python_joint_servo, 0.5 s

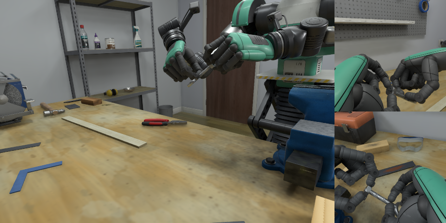R joints 48 21 -26 86 65 -73 26, 575 -31 209, -22 63 -75, 95 31 -3, 0, tips 17 37 106, 19 54 108, 6 45 62, -10 43 57, -21 41 52. L joints 71 48 -79 107 13 -19 101, 569 -5 238, 28 -74 -62, -86 10 -50, 5, tips 18 -33 106, 18 -59 107, 6 -45 62, -10 -43 56, -22 -42 51. Torso joints 294. Camera 969 315 280, -61 -74 -28, -77 64 -5
right.servo_j([0.845, 0.360, -0.454, 1.508, 1.127, -1.279, 0.458])
right.gripper.move(0.000)
right.move_thumb(0.017, 0.037, 0.106)
right.move_index(0.019, 0.054, 0.108)
right.move_middle(0.006, 0.045, 0.062)
right.move_ring(-0.010, 0.043, 0.057)
right.move_little(-0.021, 0.041, 0.052)
left.servo_j([1.245, 0.843, -1.385, 1.869, 0.222, -0.324, 1.758])
left.gripper.move(0.005)
left.move_thumb(0.018, -0.033, 0.106)
left.move_index(0.018, -0.059, 0.107)
left.move_middle(0.006, -0.045, 0.062)
left.move_ring(-0.010, -0.043, 0.056)
left.move_little(-0.022, -0.042, 0.051)
torso.move(0.294)

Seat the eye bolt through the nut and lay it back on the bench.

right.servo_j([0.844, 0.360, -0.455, 1.510, 1.127, -1.279, 0.461])
right.move_thumb(0.018, 0.042, 0.104)
right.move_index(0.020, 0.047, 0.104)
right.move_middle(0.006, 0.045, 0.063)
right.move_ring(-0.011, 0.043, 0.056)
left.servo_j([1.230, 0.824, -1.378, 1.857, 0.207, -0.329, 1.759])
left.gripper.move(0.000)
left.move_thumb(0.018, -0.037, 0.105)
left.move_index(0.019, -0.053, 0.105)
left.move_middle(0.006, -0.045, 0.063)
left.move_ring(-0.011, -0.042, 0.056)
